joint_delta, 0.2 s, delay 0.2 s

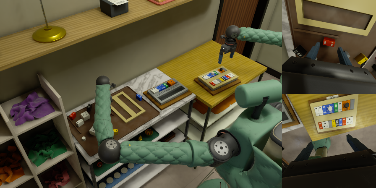R joints 149 66 -121 124 -59 99 -126, 539 -346 1105, 0 0 -100, 0 -100 0, 110. L joints 112 63 -107 94 -80 91 -59, 789 490 918, 0 -1 -100, -100 -1 0, 59. Torso joints 469. Base. Camera -345 1019 2130, 61 -43 -67, -58 -81 0

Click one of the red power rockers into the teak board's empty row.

L497500500501496498501500
